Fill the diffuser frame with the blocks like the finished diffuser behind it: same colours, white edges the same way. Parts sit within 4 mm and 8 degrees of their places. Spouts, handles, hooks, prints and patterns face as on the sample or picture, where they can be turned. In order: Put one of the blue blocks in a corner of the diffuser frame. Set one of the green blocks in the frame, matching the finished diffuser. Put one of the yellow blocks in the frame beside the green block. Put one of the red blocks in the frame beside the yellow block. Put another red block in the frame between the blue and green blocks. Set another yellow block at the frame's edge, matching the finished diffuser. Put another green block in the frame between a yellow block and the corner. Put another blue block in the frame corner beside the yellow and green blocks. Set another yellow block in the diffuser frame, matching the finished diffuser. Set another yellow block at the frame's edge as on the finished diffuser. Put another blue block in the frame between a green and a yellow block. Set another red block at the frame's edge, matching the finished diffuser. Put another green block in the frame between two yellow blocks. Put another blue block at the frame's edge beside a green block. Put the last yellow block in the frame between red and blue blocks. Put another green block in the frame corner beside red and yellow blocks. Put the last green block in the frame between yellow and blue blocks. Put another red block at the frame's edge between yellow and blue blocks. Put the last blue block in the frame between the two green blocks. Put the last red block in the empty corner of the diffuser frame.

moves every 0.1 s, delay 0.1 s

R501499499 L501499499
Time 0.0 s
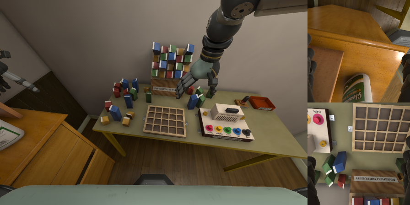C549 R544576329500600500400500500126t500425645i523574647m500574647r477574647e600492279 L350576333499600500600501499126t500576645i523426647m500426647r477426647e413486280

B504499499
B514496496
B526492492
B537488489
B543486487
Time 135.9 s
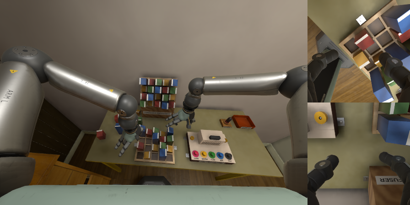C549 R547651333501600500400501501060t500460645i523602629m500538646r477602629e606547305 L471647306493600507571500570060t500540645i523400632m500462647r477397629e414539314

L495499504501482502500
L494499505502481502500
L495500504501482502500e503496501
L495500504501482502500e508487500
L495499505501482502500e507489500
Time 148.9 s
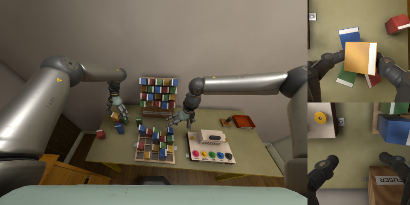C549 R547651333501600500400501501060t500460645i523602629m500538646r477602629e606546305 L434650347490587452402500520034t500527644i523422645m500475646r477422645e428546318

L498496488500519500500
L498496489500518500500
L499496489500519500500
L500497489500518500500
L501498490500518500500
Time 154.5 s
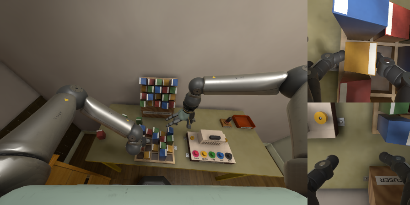C549 R547651333501600500400501501060t500460645i523602629m500538646r477602629e606546305 L478678318504587549600500492034t500527644i523422645m500475646r477422645e422573315

hold
hold
L500501499
L500503498500500501500
L500506498e498507498
L500509498e492510497
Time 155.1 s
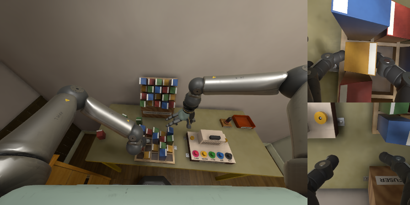C549 R547651333501600500400501501060t500460645i523602629m500538646r477602629e606547305 L479680318503587549600501492034t500527644i523422645m500475646r477422645e422573315

L499509498e492511495
L499507499t500479493e493509496
L500504499e496504498
L500501499e498501499
hold
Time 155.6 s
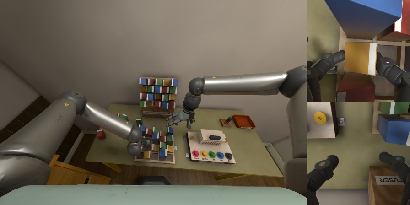C549 R547651333501600500400501501060t500460645i523602629m500538646r477602629e606547305 L478684318503587549600501492034t500527644i523422645m500475646r477422645e419578313

hold
Lt500489497m500518494
Lt500501500m500501500
Lm500499500
hold
Lt500501500
Li500498499m500499500r500498499
L500498499t500505500i500497499m500495500r500497499
L500495499t500510500i500486493m500490500r500488494
L500490499t500511500i500483491m500489500r500486492
L500483499t500508500i500484490m500493500r500486492
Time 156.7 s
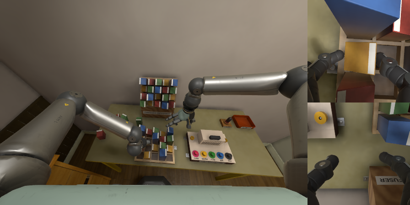C549 R547651333501600500400501501060t500460645i523602629m500538646r477602629e606547305 L478683318503587549600501492046t500532644i523418643m500469646r477418643e419578313

L499468499500499500500i500489492r500487491
L499455500500496500500r500490492e511471511
L498453502499490500500e526456515
L497458504498485500500t500500501i500496497r500496497e533448512
L496469505498482501500i500496496r500497498e533452509
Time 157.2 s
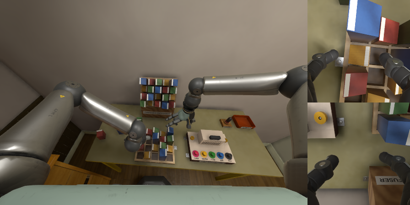C549 R547651333501600500400501501060t500460645i523602629m500538646r477602629e606547305 L478666319500587549600500499060t500540644i523403634m500462646r477401633e424566317

L495481505498481501500r500496496e529461504
L495487506498481500500i500497497r500498498e524465501
L495491506497481499500r500498498e521467498
L494494505497481499500r500496496e516470497
L494494505498482499500e510480497
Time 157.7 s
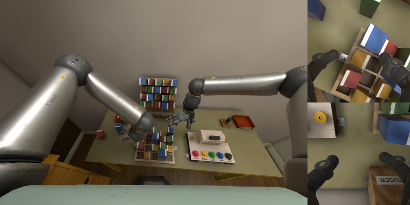C549 R547651333501600500400501500060t500460645i523602629m500538646r477602629e606547305 L475655322484589542594501534060t500540645i523398630m500462646r477400632e438544319

L495493506498482499500r500496497
L494495506498482499500r500498498
L494495506498481499500r500498498e502490498
L494496506498481499500e503487498
L495496506498482498500e497495499
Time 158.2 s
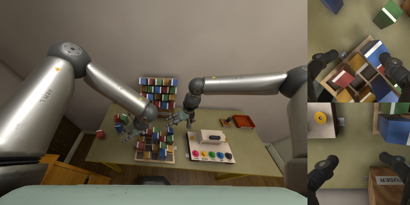C549 R547651333501600500400501501060t500460645i523602629m500538646r477602629e606547305 L472652325473591531576501564060t500540645i523398629m500462646r477398630e441536318

L494497505498482498500e492501500
L493498506499482498500e493503500
L493498506499481498500
L494499506499482498500
L494500506499482498500
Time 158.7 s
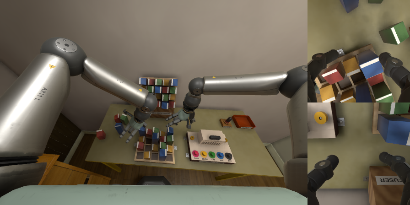C549 R547651333501600500400501501060t500460645i523602629m500538646r477602629e606547305 L468651329467593518549501587060t500540645i523398629m500462646r477397629e438535317

L493500506499481498500
L493500505500482498500
L493499505500481498500
L493499506500481498500
L493499506500481498500e494502500
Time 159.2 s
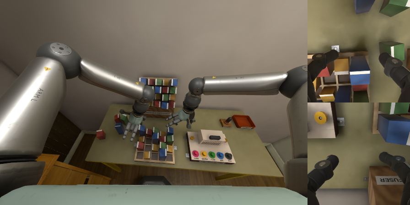C549 R547651333501600500400501501060t500460645i523602629m500538646r477602629e606547305 L465651332467594505516500599060t500540645i523398629m500462646r477397629e433538318

L493500505500482498500e498495499
L494500505500482497500e498497499
L494499506500481497500
L493499506501481498500
L492500505501482498500
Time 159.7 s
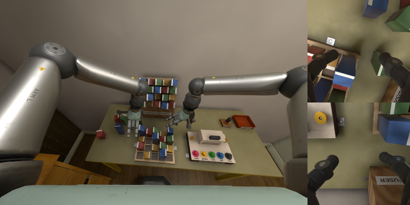C549 R547651333501600500400501501060t500460645i523602629m500538646r477602629e606547305 L462651336471596494480500598060t500540645i523398629m500462646r477397629e429538317

L493500505501482498500
L493499506501481498500
L494499505501482498500
L494499505502482498500
L493500505502482498500
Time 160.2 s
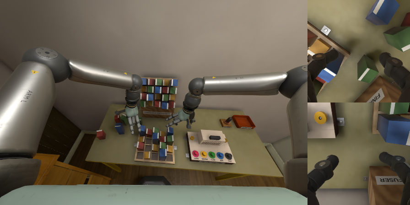C549 R547651333501600500400501501060t500460645i523602629m500538646r477602629e606547305 L459651339478597486447500585060t500540645i523398629m500462646r477397629e422541316

L493500505502482498500
L493500505502481498500
L493499505502481499500
L493500505502482499500e493504498
L494501505502482498500e491502497
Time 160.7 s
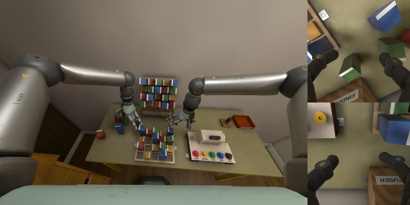C549 R547651333501600500400501501060t500460645i523602629m500538646r477602629e606547305 L456652342487598484421499561060t500540645i523398629m500462646r477397629e414544315

L494501505502481498500e490505497
L494501504502481499500
L493502504502482500500
L493503505502482500500
L494503505503481499500
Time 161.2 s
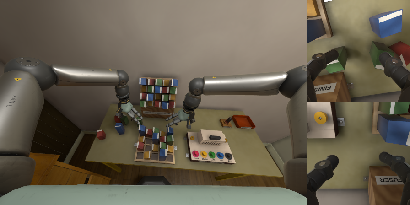C549 R547651333501600500400501501060t500460645i523602629m500538646r477602629e606547305 L453653345494599484404499530060t500540645i523398629m500462646r477397629e408546313

L494503504503481499500
L494503504502482500500
L494502505502482500500
L494503505503481500500
L495503505503482500500
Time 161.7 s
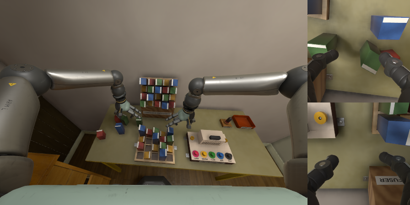C549 R547651333501600500400501501060t500460645i523602629m500538646r477602629e606547305 L450655349500599488400499494060t500540645i523398629m500462646r477397629e403550310

L494503505502482501500
L494503504502482501500
L495502504502481501500e498503499
L494502505502481501500
L494503505503482501500
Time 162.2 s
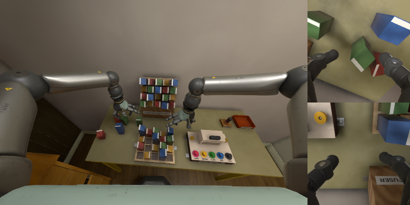C549 R547651333501600500400501501060t500460645i523602629m500538646r477602629e606547305 L447657352502600492409499459060t500540645i523398629m500462646r477397629e399553309

L494503504502482501500
L495502504502482501500
L495503505502482501500
L494504504502482502500
L495504504502482502500
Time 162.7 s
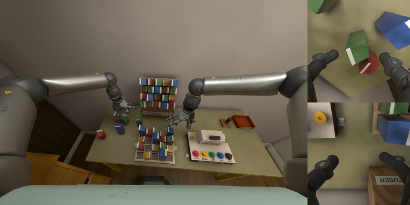C549 R547652333501600500400501501060t500460645i523602629m500538646r477602629e606547305 L444659356502600497429499430060t500540645i523398629m500462646r477397629e397556307

L495505504502483502500
L496508503501484501500
L497510502501489501500
L498508502501494501500
L499504500500497500500
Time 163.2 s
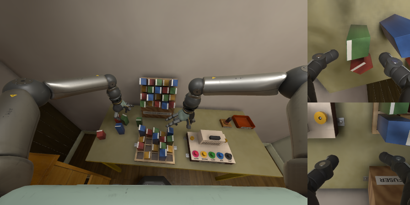C549 R547652333501600500400501501060t500460645i523602629m500538646r477602629e606547305 L441663358499600500452499412060t500540645i523398629m500462646r477397629e398560307

L500501499500499500500
hold
hold
L501511498t500498500m500501501e506504503
L501522498t500495500m500505501e509509504
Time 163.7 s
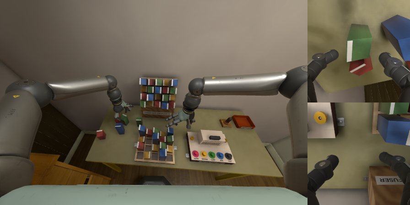C549 R547652333501600500400501501060t500460645i523602629m500538646r477602629e606547305 L441665358499600500455499411060t500540645i523398629m500462646r477397629e398561308

L501522498t500492500m500509501
L500516499t500489500m500511500
L499511498m500507500
L500505499500501500500t500493498i500501501m500510497r500502502
Lt500498500i500499500m500502500r500499500
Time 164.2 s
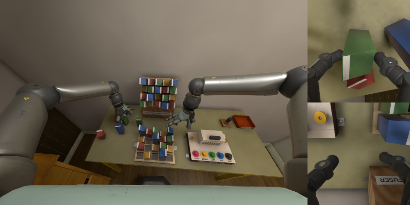C549 R547651333501600500400501501060t500460645i523602629m500538646r477602629e606547305 L441675358499600500455499411041t500531645i523398629m500472647r477397629e401565308

Lt500497499m500504499
L500496499t500488497i500504503m500516495r500502502
L500492499t500479493i500506505m500529488r500505505
L500485499t500476491i500507506m500534485r500508507
L500479499i500505504r500508506
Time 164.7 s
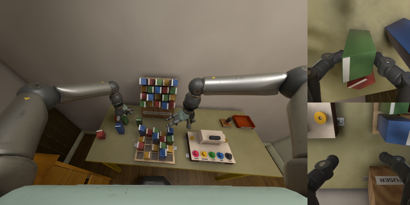C549 R547651333501600500400501501060t500460645i523602629m500538646r477602629e606547305 L441674358499600499454499411035t500528645i523403634m500475646r477399631e401565308

L500477499t500477492i500504503r500506505
L500480498i500504503r500507505
L500488499r500507504
hold
Li500502501r500504502
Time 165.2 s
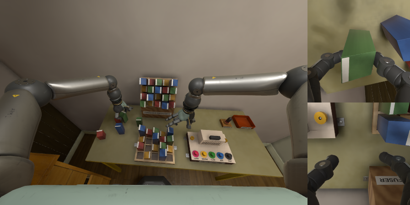C549 R547651333501600500400501501060t500460645i523602629m500538646r477602629e606547305 L441665358499600500454499411034t500527644i523409639m500475646r477410639e398560308

Lr500506503
Lr500507504
Li500502501
L500494498i500504502r500504502
L500486498
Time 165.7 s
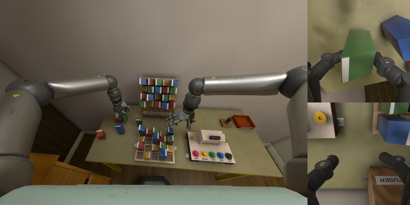C549 R547651333501600500400501501060t500460645i523602629m500538646r477602629e606547305 L441665358499600499454499411034t500527644i523412640m500475646r477419644e398560308

L500472498i500504502
Re499500501 L502457497500501500500i500504502r500501500e497472499
L506451490500505500500e498457498
L512454479500510500500i500504502r500501500e499458496
L516463470500514500500e497470494
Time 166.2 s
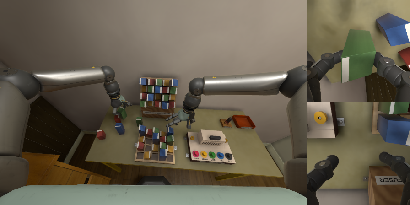C549 R547651333501600500400501501060t500460645i523602629m500538646r477602629e607546305 L442648356499600500451499413034t500527644i523418643m500475646r477422645e396548306

L518476466500517500500e499477495
L520487463500519500500e502481497
L520494463499519500500e502488499
L520498463499519500500e503495501
L521502463500519500500e504499503
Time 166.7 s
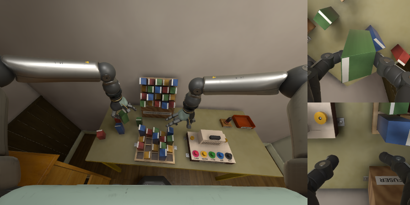C549 R547651333501600500400501501060t500460645i523602629m500538646r477602629e606546305 L452636338499600500426499433034t500527644i523420645m500475646r477423645e394535303

L520505463500519500500e507501505
L520506463499519500500e510502507
L521506462499519500500e511501508
L520505463500519499500e514502508
L520506463500519499500
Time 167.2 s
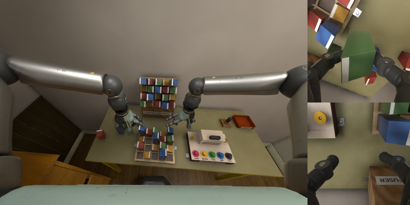C549 R547651333501600500400501501060t500460645i523602629m500538646r477602629e606546305 L463639318499600500407499464034t500527644i523420645m500475646r477423645e399535306

L520506463500519500500
L520507464500518500500
L519509466500517499500
L515519472499514499500
L509532482499508500500
